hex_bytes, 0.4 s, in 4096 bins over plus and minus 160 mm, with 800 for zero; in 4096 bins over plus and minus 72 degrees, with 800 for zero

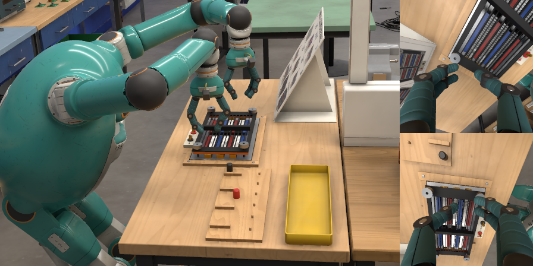R -15 680 1669, -1 100 1, -100 -1 -2, 28, tips 0 -23 145, 12 22 146, -12 22 147. L 88 680 1923, 0 100 1, -94 0 -35, 29, tips 0 23 145, 12 -22 147, -12 -23 146. Base. Camera 779, -2 39 92, 100 6 0

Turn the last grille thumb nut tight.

83E7107F6800804306C6A8008008008008008008008008007848C87FC7FD7FF31FC4D800800800800800800800800800800800800
